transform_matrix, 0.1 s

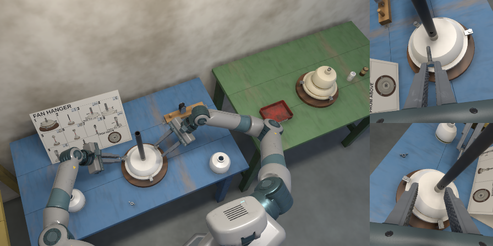R 580 -140 203, 23 71 -66, 97 -10 23, 49. L 690 36 176, -14 -61 -78, -91 40 -15, 12. Base. Camera 36 244 1655, 34 -34 -88, -68 -73 2
right matrix: -0.098 0.968 0.230 0.580 0.694 -0.099 0.714 -0.140 0.714 0.230 -0.662 0.203; gripper: 0.049
left matrix: -0.398 -0.906 -0.142 0.690 -0.686 0.397 -0.610 0.036 0.609 -0.146 -0.779 0.176; gripper: 0.012
base: 0.000 0.000 0.000

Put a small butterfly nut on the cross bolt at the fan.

right matrix: -0.419 0.888 0.191 0.541 0.758 0.226 0.612 -0.124 0.500 0.401 -0.768 0.169; gripper: 0.043
left matrix: -0.276 -0.933 -0.231 0.667 -0.648 0.358 -0.673 0.004 0.710 -0.036 -0.703 0.133; gripper: 0.000
